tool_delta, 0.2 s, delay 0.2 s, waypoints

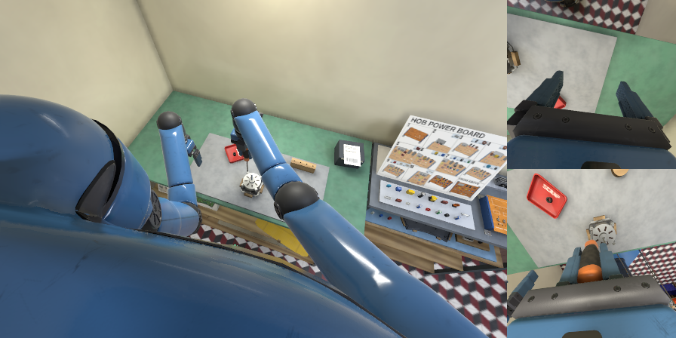R -27 682 459, 1 100 0, 93 -1 -37, 30. L -276 747 473, 0 100 0, -94 0 33, 94. Base. Head 25 60. Camera 912, 0 87 49, 100 0 0

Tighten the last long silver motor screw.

R500500511500500490495 L500500500500500500500 B500500499 E499500
